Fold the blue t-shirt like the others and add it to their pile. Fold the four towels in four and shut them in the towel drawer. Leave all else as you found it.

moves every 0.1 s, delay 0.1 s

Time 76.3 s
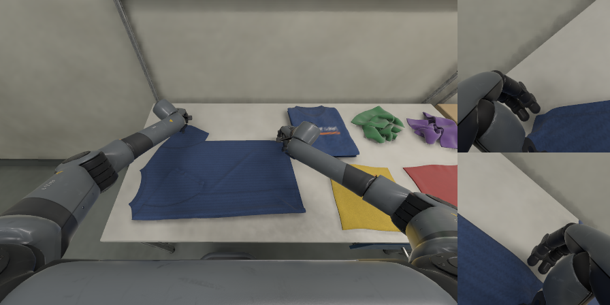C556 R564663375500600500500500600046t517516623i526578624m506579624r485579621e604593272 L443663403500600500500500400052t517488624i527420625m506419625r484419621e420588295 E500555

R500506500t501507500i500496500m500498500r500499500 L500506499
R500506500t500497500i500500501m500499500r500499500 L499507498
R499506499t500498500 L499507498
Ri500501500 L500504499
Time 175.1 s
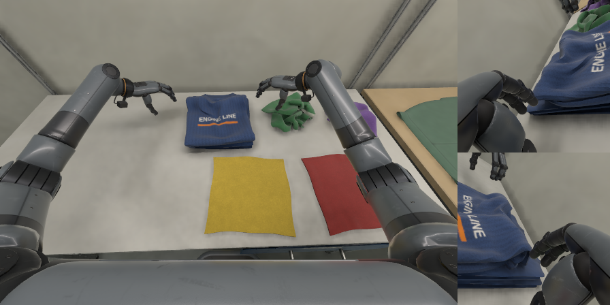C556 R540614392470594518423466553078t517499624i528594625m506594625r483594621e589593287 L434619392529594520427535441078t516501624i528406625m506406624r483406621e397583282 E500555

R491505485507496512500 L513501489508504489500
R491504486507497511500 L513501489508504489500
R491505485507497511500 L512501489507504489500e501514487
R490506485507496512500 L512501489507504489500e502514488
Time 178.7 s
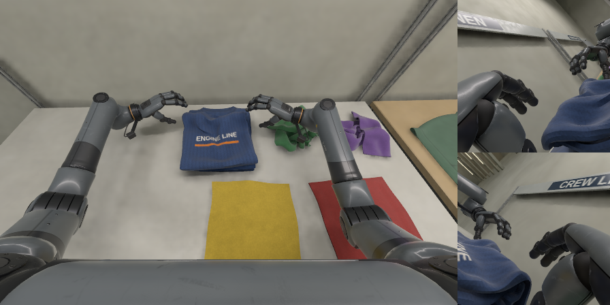C556 R526620375428564525439424521078t517499624i528594625m506594625r483594621e581608274 L449620382570564531441577474078t516501624i528406625m506406624r483406621e406597278 E500555

R493503498500491500500 L504503504500511500500
R493503498500491500500 L505503504500511501500
R493503499500491500500 L506502503500509501500
R492502499500492500500 L507502501500508500500
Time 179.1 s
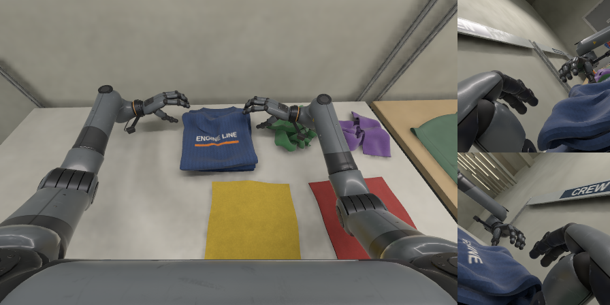C556 R523621374425564515437423513078t517499624i528594625m506594625r483594621e579605280 L452621383574564519438577484078t516501624i528406625m506406624r483406621e412590289 E500555

R490502499500495500500 L508502500499505500500
R489502499 L511502500
R489502499500499500500 L513502500500501501500
R488501499500499500500 L514501500500502500500
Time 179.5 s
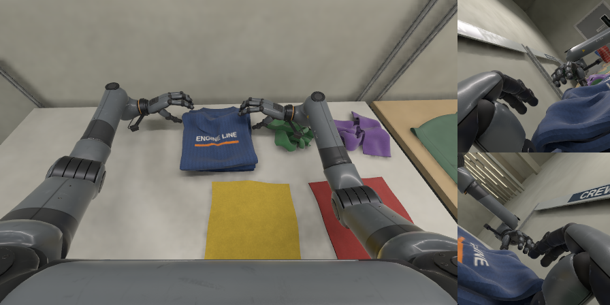C556 R518622374424564512437423509078t517499624i528594625m506594625r483594621e577604282 L456622383575564515437577487078t516501624i528406625m506406624r483406621e415589292 E500555

R488501500500499500500 L514500500
R488501500500499500500 L514501500500501500500
R488500499500499500500 L513501499
R488499499 L513500498
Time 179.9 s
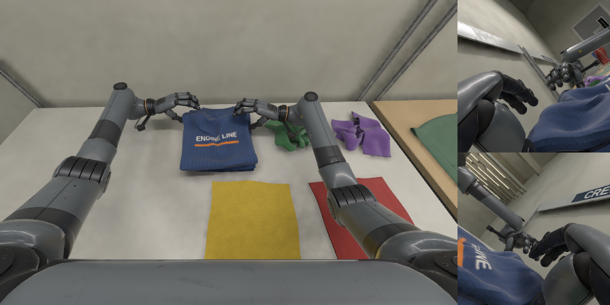C556 R513622374424564510436423509078t517499624i528594625m506594625r483594621e574604283 L462622383575564514437577488078t516501624i528406625m506406624r483406621e417590292 E500555

R489499499 L513500497
R489499499 L512500496
R488499499 L512500496
R488499499 L512499495e497505494
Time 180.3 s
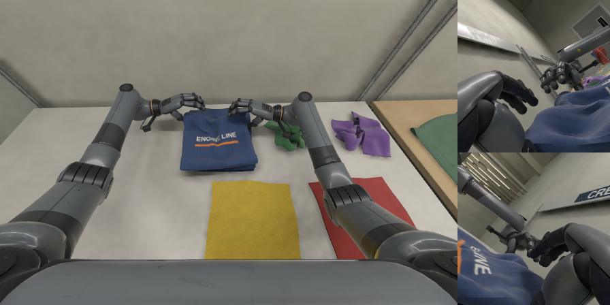C556 R508622373424564510436423508078t517499624i528594625m506594625r483594621e572605283 L468622382575564514437577488078t516501624i528406625m506406624r483406621e418593290 E500555

R490499499 L511499495t501500500
R491499499t500501500 L510498494
R493499499 L509499495
R495499500 L506499497
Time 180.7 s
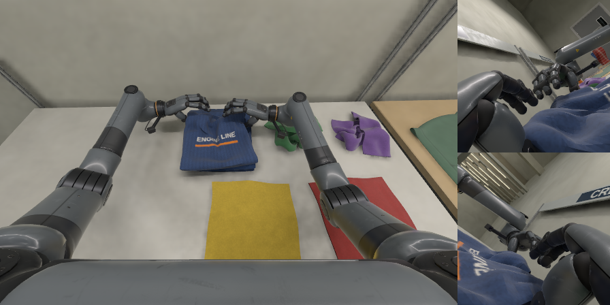C556 R504622373424564510436423508078t517499624i528594625m506594625r483594621e571605283 L472622379575564514437577488078t517501624i528406625m506406624r483406621e416595287 E500555

R497499500 L503499499
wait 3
Lt500499500
hold
hold
R500500502 L500500501
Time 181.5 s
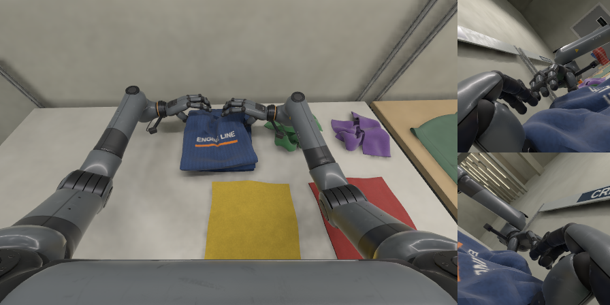C556 R503622373424564510436423508078t517499624i528594625m506594625r483594621e571605283 L473622379575564514437577488078t517500624i528406625m506406624r483406621e417596287 E500555

R500499504500501500500 L500500503500499500500
R500499507500502500500 L500499505500498500500
R500499509500502500500t501501499 L500498507500497500500
R500499511500503500500 L500498508500497500500
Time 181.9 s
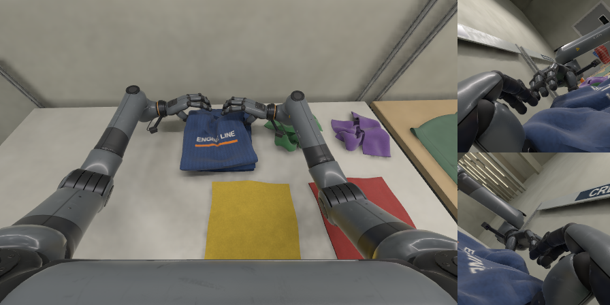C556 R503621376424564512437423510077t517500624i528594625m506594625r483594621e570604285 L473621381575564516437577487078t517500624i528406625m506406624r483406621e417595288 E500555

R500499512500503500500 L499499509500496500500
R500499513500503500500 L499499509501496500500
R500499513500503500500t499499501 L499499509500496500500
R500499512500503500500 L499499510500496500500t500501500
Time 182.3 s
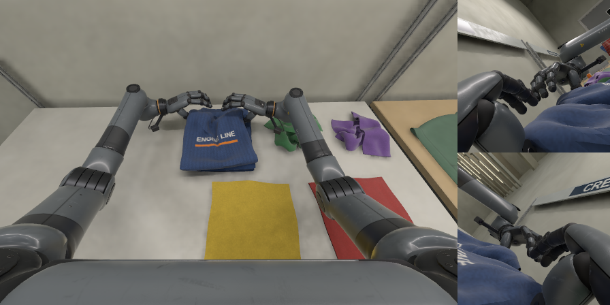C556 R503621382425564515437423513077t518500623i528594625m506594625r483594621e568602288 L472621385574564520438577483078t517500624i528406625m506406624r483406621e418595289 E500555

R500499512500503500500 L499499510500496500500
R500499512500503500500 L499499510500496500500
R500499512500503499500 L499499510500496500500
R500500512500504499500 L499499510501496500500
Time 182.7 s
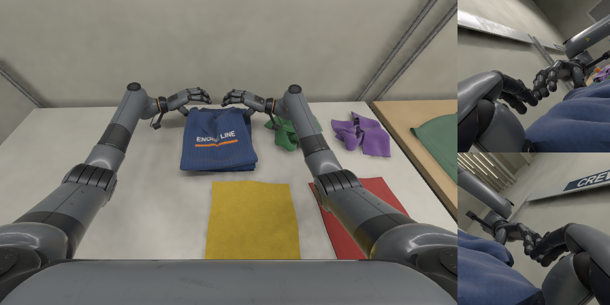C556 R503621387426564518438424516078t517499624i528594625m506594625r483594621e566599291 L472621390573564524439577479079t517501624i528406625m506406624r483406621e419594291 E500555

R500500513500504500500 L498500510501496500500
R501500513500504500500 L498500511500496500500
R501499513501505500500 L498499512500496501500
R501500513500505500500 L498499512500495501500
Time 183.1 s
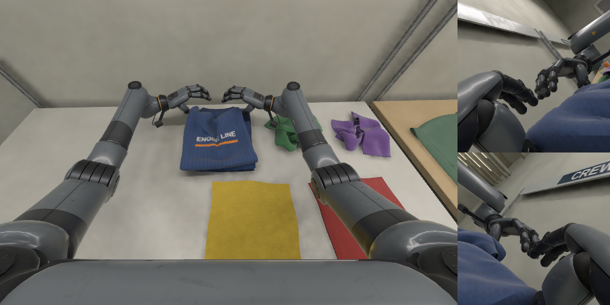C556 R504621393427564523439423520078t517499624i528594625m506594625r483594621e565597294 L471621395571564529440577476079t517501624i528406625m506406624r483406621e421592293 E500555

R501499513500504500500 L498499511500495500500
R502499513500504500500 L498499511500496500500
R503500513500505500500 L497500512500496500500
R503500512500505500500 L497500511500495500500
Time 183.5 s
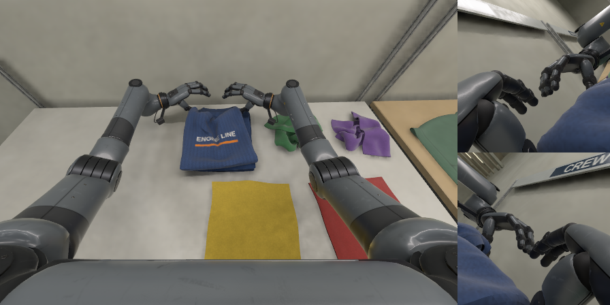C556 R505621399429564528440423524078t517499624i528594625m506594625r483594621e563593297 L470621400569564533442577472079t517501624i528406625m506406624r483406621e423590295 E500555

R502500511500504500500 L497500510501495500500
R502500510501504500500 L496499509501496500500
R503500509501504499500 L496499509500496500500
R504500509500504499500 L495499508500496500500
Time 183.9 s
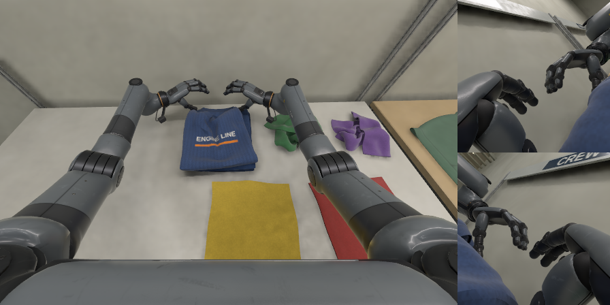C556 R506621404431564533442423527078t517499624i528594625m506594625r483594621e562591299 L468620405567564538444577469079t517501624i528406625m506406624r483406621e424588297 E500555

R506499509500504500500 L493500507500496500500
R507500509500504500500 L491500507500496500500
R509500509500503500500 L490500507500497500500
R510500508500503500500 L488499507500497500500
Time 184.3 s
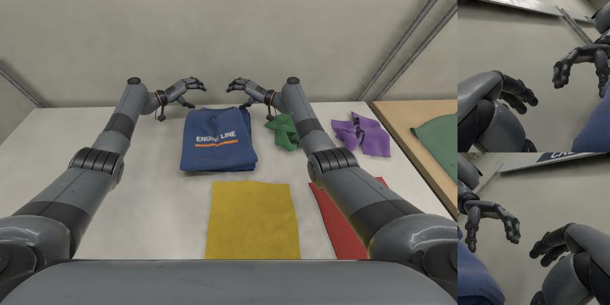C556 R509620408433564536443423530078t517499624i528594625m506594625r483594621e561588301 L465621408565564541446577465079t517501624i528406625m506406624r483406621e425586298 E500555

R512500507500504500500 L487499506500497500500
R513499507500504500500 L486500505500496501500
R513499505500503500500 L487499504500496501500
R512500503500503500500 L487500503500497500500
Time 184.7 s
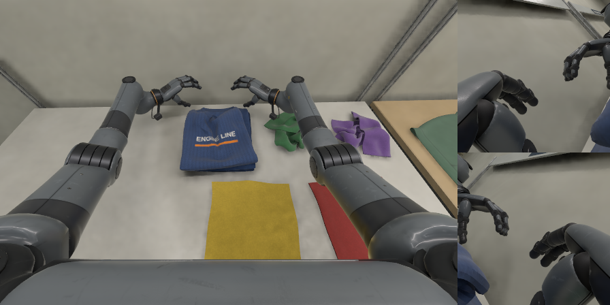C556 R514620411434564540445423533078t517499624i528594625m506594625r483594621e562587302 L459620410562565544447576463079t517501624i528406625m506406624r483406621e423585299 E500555

R512501502500503500500 L487500502500497500500
R512499501500502500500 L488499501500497500500
R512498500500502500500 L488499499
R512498499500502500500 L488499498500499500500
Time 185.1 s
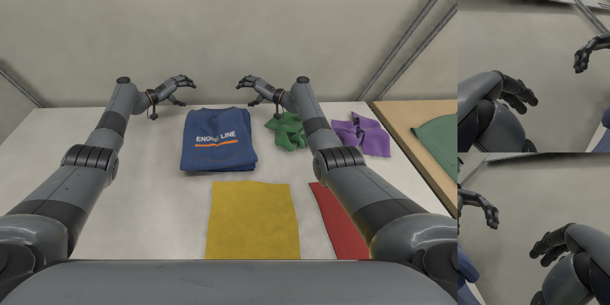C556 R520620412436564542446423535078t517499624i528594625m506594625r483594621e565589300 L453620411561564547449577461079t517501624i528406625m506406624r483406621e422585298 E500555

R512497499500502500500 L488499498500498500500
R512496499500502500500e511505495 L488499498e490502495
R512495499 L489498498501499500500
R512495499500501500500 L489497497501498500500
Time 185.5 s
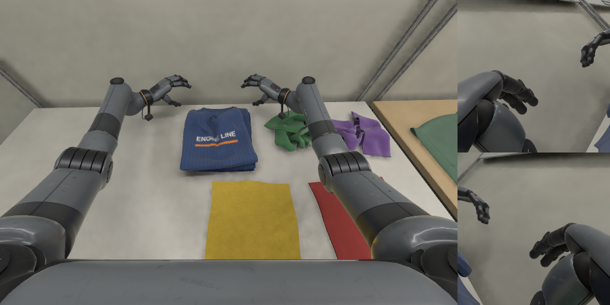C556 R525618412437564543447424537078t517499624i528594625m506594625r483594621e569591298 L448620410559564548450577460079t517501624i528406625m506406624r483406621e418585296 E500555

R511496499500502500500 L491498496
R508497499 L492499496
R505497499 L494499497
R503499500
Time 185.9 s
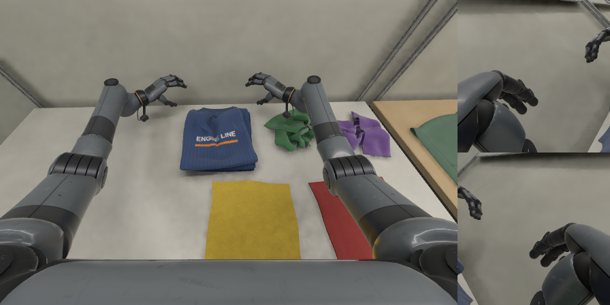C556 R529617411438565544448424538078t517499624i528594625m506594625r483594621e571592296 L444619409559564549450577459079t517501624i528406625m506406624r483406621e416587294 E500555

hold
hold
L500499500500499500500
hold
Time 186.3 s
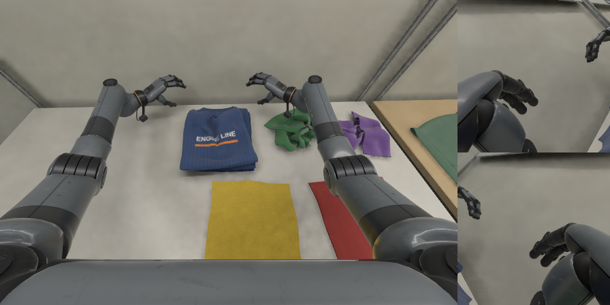C556 R529617411438565544448424538078t517499624i528594625m506594625r483594621e571592296 L444619409559564550451577459079t517501624i528406625m506406624r483406621e415587293 E500555

hold
R499500497500499500500 L501500497500501500500
R499500493500498500500 L502501494500503500500
R498500489500497500500 L502501491499504500500
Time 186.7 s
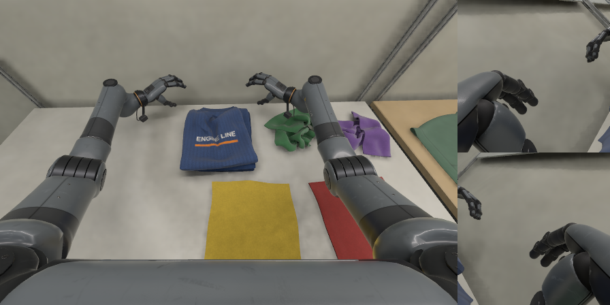C556 R529617410437565544447424537078t517499624i528594625m506594625r483594621e572593295 L445619408559564549450577460079t517501624i528406625m506406624r483406621e415588292 E500555

R497500487500496500500 L502500488499504500500
R496502484500495500500 L502500485500505500500
R496501483501494500500 L502501484500506500500
R496502483500494500500 L502501485500506500500
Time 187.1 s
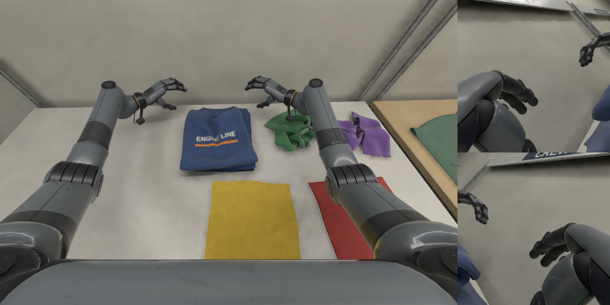C556 R527618403434565539444424533078t517499624i528594625m506594625r483594621e574597292 L445619402563564544447576463079t517501624i528406625m506406624r483406621e413591289 E500555

R496501483500494501500 L503501485500506500500
R496502482500494501500 L504500484500506499500
R496501482500495500500 L503500484500506499500
R496501482500494500500 L503501484500506500500
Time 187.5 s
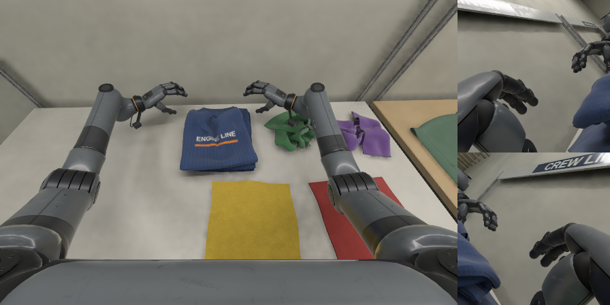C556 R525618395431564534442423528078t517499624i528594625m506594625r483594621e575600288 L447619395567564538444577468079t517501624i528406625m506406624r483406621e411593286 E500555

R496501483500494500500 L503501484499505500500
R496501485500495500500 L502501485499505500500
R497502486500495500500 L502501487500505500500
R498501489500496500500 L502500490500504500500e495499497
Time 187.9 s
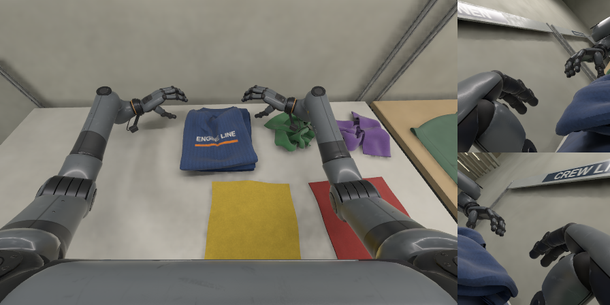C556 R523619388429564528440423523078t517499624i528594625m506594625r483594621e576602285 L448620388569564533442576472079t517501624i528406625m506406624r483406621e409595283 E500555

R498501492500497500500 L502500494500503500500
hold
L500500499
hold
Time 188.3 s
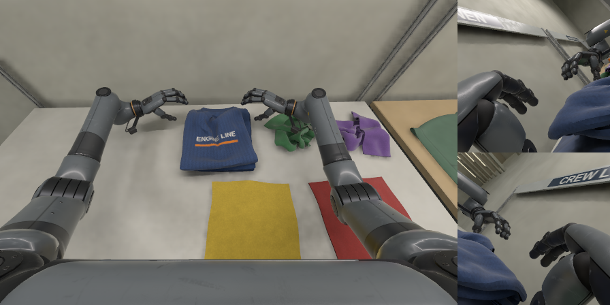C556 R523619386428564526439423521078t517499624i528594625m506594625r483594621e577603284 L448620386570564531441576474079t517501624i528406625m506406624r483406621e408594282 E500555

hold
R498501500t500502500i500497500m500497500r500497500 L501501499t500497500i500502500m500503500r500502500
R495502501t500504500i500495500m500495500r501494500 L503502499500501500500t500495500i500504500m500505500r500504500
R492503502500499500500m500495500 L505503499t500495500i500504500m500505500r500504500
R490504503500498500500t500504500i500497500 L507503499500502500500t500499500i500501500m500501500r500504500
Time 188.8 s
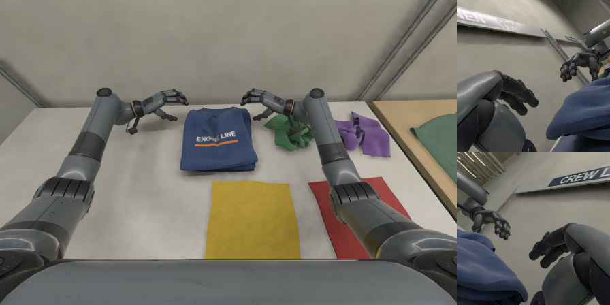C556 R521620387428564526439423521070t517503624i527590625m506590625r484589621e575603285 L449621386570564531441576474071t517497624i528410625m506410624r483409621e408595282 E500555

R489505503500497500500t500504500i500497500 L508504499500502500500t500490500i500505500m500503500
R488505503500497500500t500513500i499492500m500496500 L509504499500502500500t500498500i500502500m500501500
R488504503500498500500t500501500i500498500m500499500 L510504499500503500500t500492500i500504500m500503500
R487502503500498500500i500502500 L510502499t500503500i500499500m500499500
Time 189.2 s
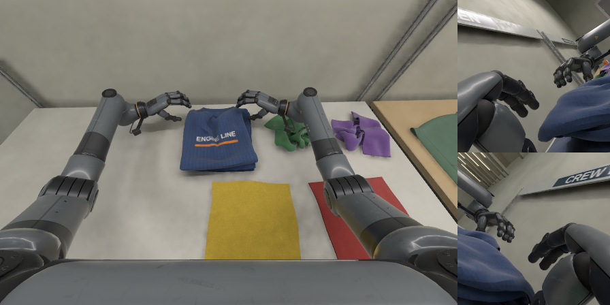C556 R516622388427564523439423519058t517511624i527584625m506587625r484588621e572600288 L453623385571564528440577476063t517492624i527413625m506412624r484411621e411595284 E500555

R487502502499498500500m500502500 L510501499500502500500m500499500
R488501502m500501500 L511501499m500499500
R489500502500499500500 L512501500
R488500502 L512500499
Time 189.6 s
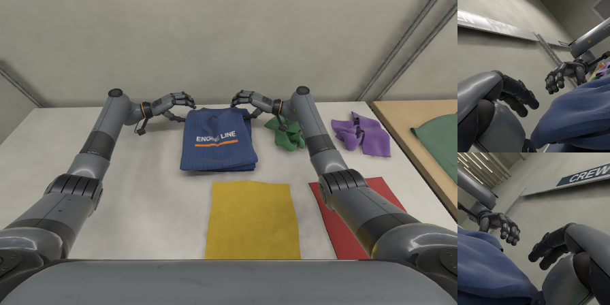C556 R510623389426564521438423518065t517506624i527588625m506588625r484588621e569599291 L458623385572564527440577478066t517494624i527412625m506411624r484411621e412596284 E500555

R488500502 L512500500
R488500501 L512500500
R488499501 L514499500
R488499502 L515499500
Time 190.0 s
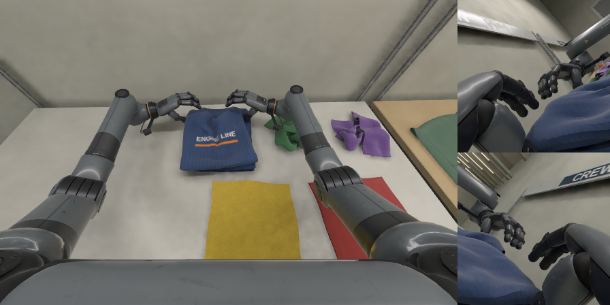C556 R505623389426564520438423517066t517506624i527588625m506588625r484588621e566598292 L464623385572564527440577477066t517494624i527412625m506411624r484411621e414597284 E500555

R489500502 L514499500
R489500501 L513500501
R490500500 L513500501
R490499500 L513499501
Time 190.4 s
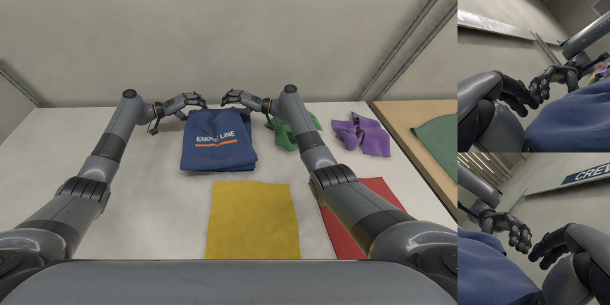C556 R500623390426564520438423518066t517505624i527588625m506588625r484588621e563598293 L470623386572564527440577477066t517494624i527412625m506411624r484411621e416598284 E500555

R493499501 L510499500
R495500500 L507499500
Rt500499500 L504499500
R499500500
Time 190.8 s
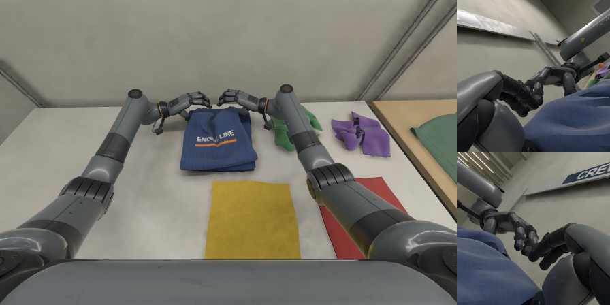C556 R498623390426564521438423518066t517505624i527588625m506588625r484588621e562598293 L473623386572564527440577477067t517495624i527412625m506411624r484411621e417599284 E500555

L500500500
Rt500500499
Rt500502500i500497500m500497500r500497500 Lt500497500i500502500m500503500r500502500
R501501500t500505500i500495500m500495500r500495500 L499500500t500495500i500504500m500505500r500505500
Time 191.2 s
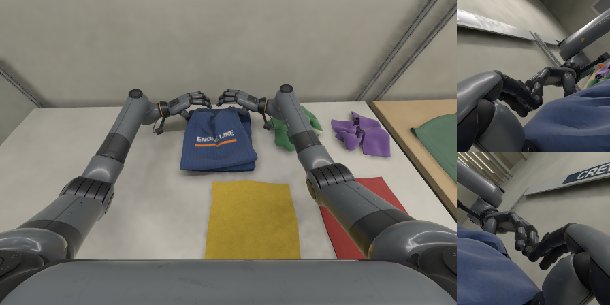C556 R498623390426564521438423518066t517505623i527587625m506588625r484588621e562597294 L473623386572564527440577477066t517494624i527412625m506412624r484412621e417599284 E500555

R502502499t500506500m500495500r500495500 L498501500i500504500m500505500
Rt500505500i500495500m500495500r500495500 L498502499t500496500i500504500m500505500r500505500
R502502500t500505500i500495500m500495500r500495500 L498502499t500496500i500505500m500505500r500505500e497498501
R502502500t500505500i500495500m500495500r500495500 L498502499t500496500i500505500m500505500r500505500
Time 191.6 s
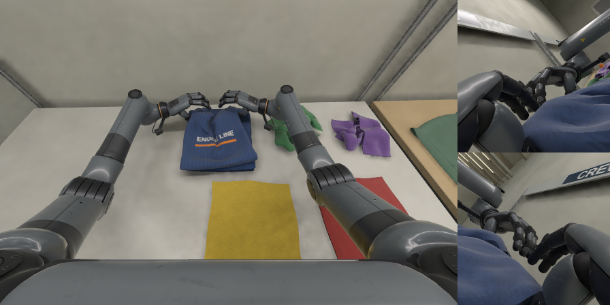C556 R499624390426564521438423517054t517510623i527581625m506581625r484581621e562597293 L472623386572564527440577478055t517489624i527417625m506418625r484418621e416598284 E500555

R502502499t500505500i500495500m500495500r500495500 L498501500t500496500i500505500m500505500r500505500
R502502499t500504500i500495500m500495500r500495500 L498502499t500496500i500505500m500505500r500505500
R502502499t500504500i500495500m500495500r500495500 L498502499t500496500i500505500m500505500r500505500
R502502500t500504500i500495500m500495500r500495500 L498502499t500496500i500505500m500505500r500505500
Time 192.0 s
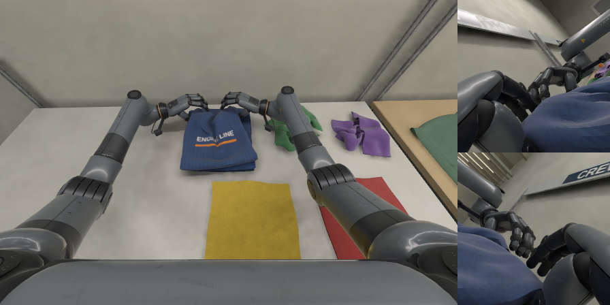C556 R499625390426564521438423518043t517515623i526575625m506575625r485575621e563598293 L471624385572564527440577477044t517485624i526424625m506425625r485424621e416598284 E500555

R502502500t500504500i500495500m500495500r500495500 L498501499t500496500i499505500m500505500r500505500
R502501500t500504500i500495500m500495500r500495500 L498502500t500496500i499505500m500505500r500505500
R502502499t500504500i500495500m500495500r500495500 L498502500t500496500i499506500m500505500r500505500
R502502499t500505500i500495500m500495500r500495500 L499501499t500495500i499506500m500505500r500506500
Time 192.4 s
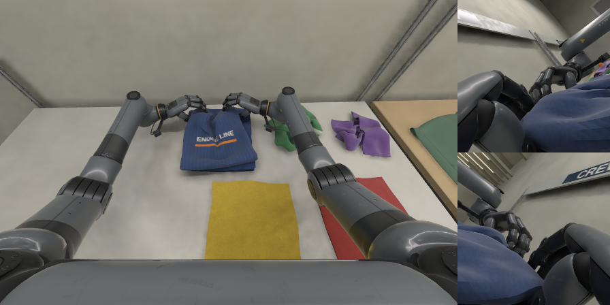C556 R500626390426564521438423517033t517519624i525569625m506569625r485569621e563598293 L471625385572564527440577477034t517480624i526430625m506431625r485430621e416598284 E500555

R502502499t500505500i500495500m500495500r500495500 L498501499t500495500i499506500m500505500r501506500
R502502499t500505500i499495500m500495500r500495500 L498502500t500495500i499506500m500505500r501506500
R502502499t500505500i499494500m500495500r500495500 L498502500500501500500t500495500i499506500m500505500r501506500
R502502500t500505500i499494500m500495500r500495500 L498501499t500495500i499506500m500505500r501506500
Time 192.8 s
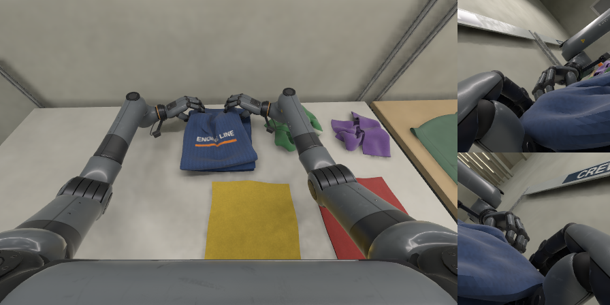C556 R501626389426564521438423517022t517524624i525563625m506562625r486563621e563598293 L470626385572564526440577478021t517475624i525437625m506437625r486438621e416598284 E500555

R502503500t500506500i499494500m500495500r500495500 L498501499t500495500i499507500m500505500r501506500
R501502499t500506500i499493500m500494500r500495500 L498502499t500494500i499507500m500505500r501506500
R501502499t499506500i499493500m500494500r500495500 L498502499t500494500i499507499m500505500r501506500
R502502499t500506500i499492499m500494500r500495500 L498502499t500494500i499508499m500505500r501506500
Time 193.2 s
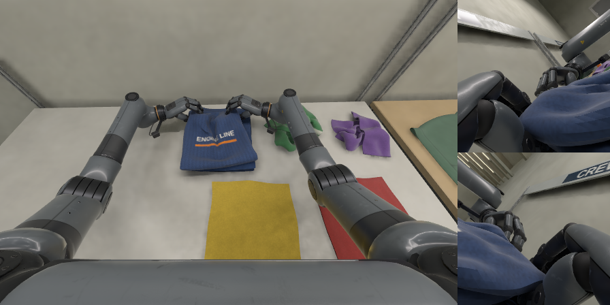C556 R502627389426564521438423518011t517529624i524557626m506556625r487557621e563598293 L469627385572564526440577478008t517469624i524445625m506443625r487445621e416598284 E500555

R502502500t500507499i499491498m500494499r500495500 L498502500t500494500i499507499m500505500r501506499
Rt500506499i499492498m500493499r500495500 Lt500494500m500505500r500506499
Ri500495499m500497499r501494500 Lt500493500m500506500
Rt502522494i499487495m500494497 Lt500492499m500505500
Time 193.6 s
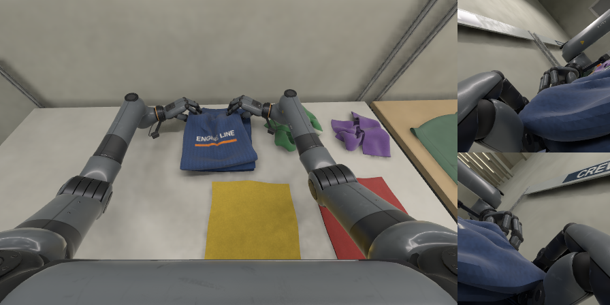C556 R502628389426564521438423517008t516529625i524554626m506553626r487551621e563598293 L468627385572564526440577478000t516465625i524449625m506449625r487452621e416598284 E500555

Rt504537485i498477490m500489494 Lt501488496i499507497m500503498
Rt507546476i498472486m500486492 Lt504472489i499517493m500508496
Ri498472486m500485492 Lt506459478i498525487m500513492
Lt507456475i498528485m500514492
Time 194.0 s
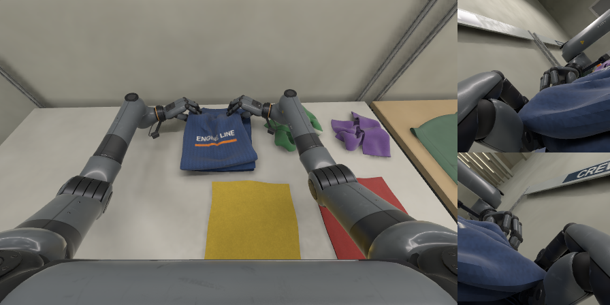C556 R502628389426564521438423517004t516532624i524553626m506553626r487550622e563598293 L468627385572564526440577478000t515463624i524449625m506450625r487453621e416598284 E500555

Rt507544477i498472486r501492496
Rt507544477i498471485m500484491
Rm500483491
Rt507545477
hold
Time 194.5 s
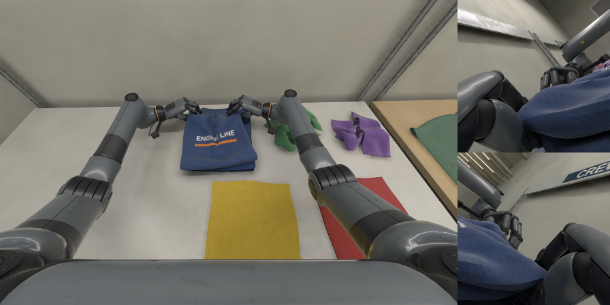C556 R503628389426564521438423518004t516532624i524553626m506553626r487548621e563598293 L468627385572564526440577478000t515462624i524449625m506450625r487453621e416598284 E500555

Rt507545476
hold
hold
hold
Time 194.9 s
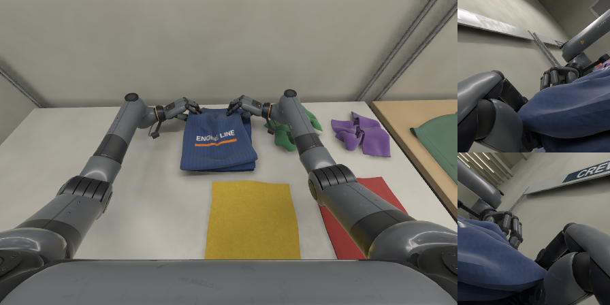C556 R502628389426564521438423517004t516532624i524553626m506552626r487547621e563598293 L468627385572564526440577478000t515462624i524449625m506450625r487453621e416598284 E500555

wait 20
R500500500
R501497500e505501499 L499497500
R502495500e507501498 L499495500
R502495500e504500498 L499495499
R502494500 L500495499
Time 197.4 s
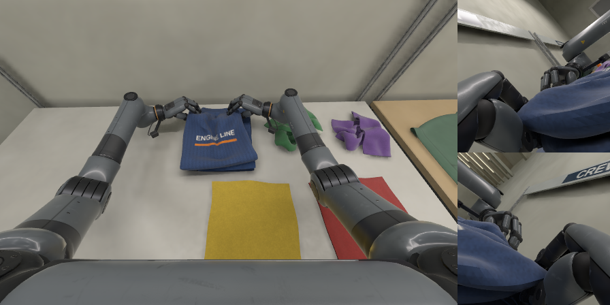C556 R503626389426564521438423518004t516532624i524553626m506552626r487547621e565598293 L468625385572564526440577478000t515462624i524449625m506450625r487453621e415598284 E500555

R502494500 L499495500
R502494500 L499495500
R502494500 L499494500
R502494500 L499495500500499500500
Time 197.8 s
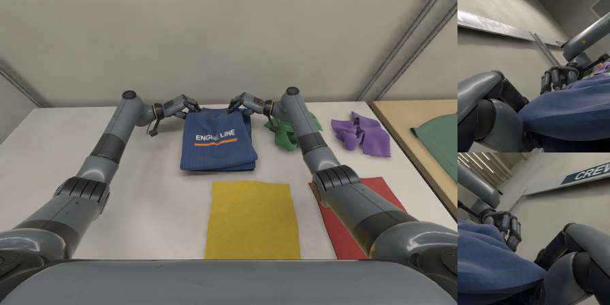C556 R504624389426564521438423518004t516532624i524553626m506552626r487547621e566598292 L468623385572564526440577478000t515462624i524449625m506450625r487453621e414598283 E500555

R502494499 L499495500
R501495499500500499500 L499495499
R501497500
L500499500
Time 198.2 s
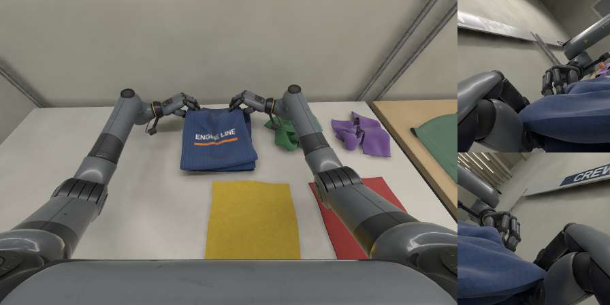C556 R504622389427565521438424518004t516532624i524553626m506552626r487547621e567598292 L467621385572564527440577477000t515462624i524449625m506450625r487453621e413598283 E500555

hold
R500499500
hold
R501499500 L498499499
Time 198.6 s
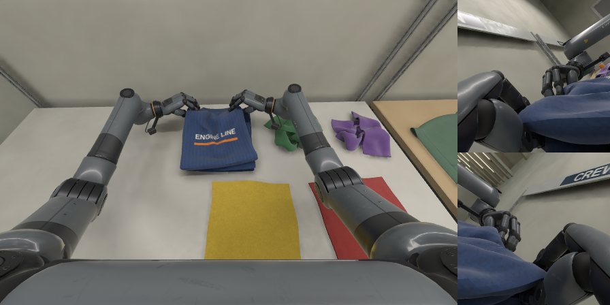C556 R504622389427565521438424518004t516532624i524553626m506552626r487547621e567598292 L467621385572564527440577477000t515462624i524449625m506450625r487453621e414598283 E500555

R504498500 L496498500
R505496500 L496497500
R505496500 L496496500
R505496499 L495497500
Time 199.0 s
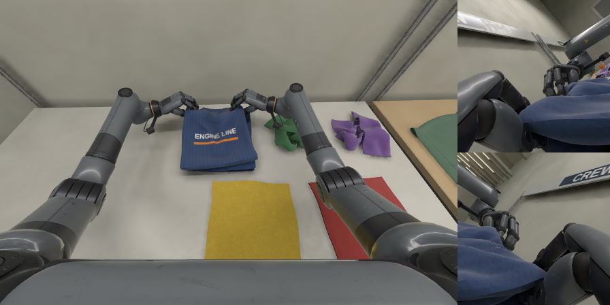C556 R506620389427565521438424518004t516532624i524553626m506552626r487547621e568598292 L466620385572564527440577477000t515462624i524449625m506450625r487453621e413598283 E500555

R505497499501500501500 L495497500
R504497500 L496497500
R504497500500500500500 L496497500
R505496500 L495496500
